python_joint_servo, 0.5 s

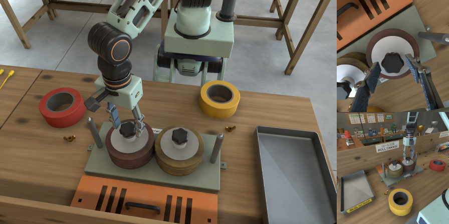R joints -11 36 -37 97 26 56 159, 523 -144 165, 0 0 -100, -26 -97 0, 62. Torso joints 388. Base. Camera 909 30 729, -63 -9 -77, -15 99 1
arm.servo_j([-0.189, 0.633, -0.650, 1.690, 0.449, 0.969, 2.774])
arm.gripper.move(0.062)
torso.move(0.388)
base.move(0.000, 0.000, 0.000)

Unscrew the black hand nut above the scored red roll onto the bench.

arm.servo_j([-0.185, 0.642, -0.644, 1.697, 0.457, 0.954, 2.767])
arm.gripper.move(0.036)
